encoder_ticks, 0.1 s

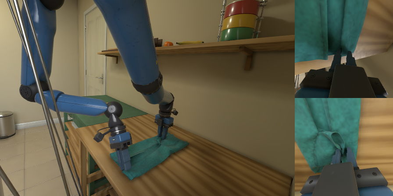R joints -26 36 40 1 -75 -161, 568 28 28, 0 2 -100, -12 99 2, 20. L joints -41 -16 102 24 -67 36, 268 -61 26, 0 -50 -87, 0 -87 50, 19. Torso joints 772. Base. Camera 6 -446 397, 65 73 -21, 75 -65 8
1750,2460,2498,2059,1193,213,20,1578,1866,3213,2320,1280,2457,19,772,0,0,2048

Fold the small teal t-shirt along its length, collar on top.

1738,2475,2475,2048,1197,228,20,1583,1860,3229,2305,1259,2462,19,772,0,0,2048
